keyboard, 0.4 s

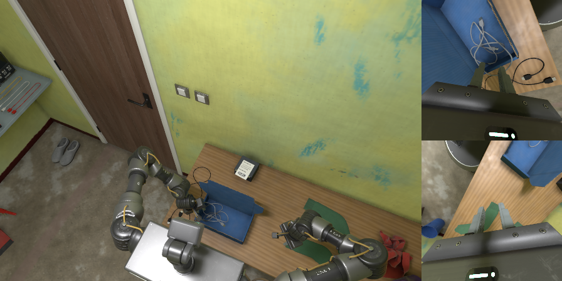R 272 1471 359, -16 99 6, -35 -11 93, 30. L -132 1641 564, 29 95 12, -91 31 -27, 30. Base. Camera 1793, -4 85 52, 100 5 0

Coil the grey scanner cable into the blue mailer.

L> a30 f46 w8 k7 e2 l2
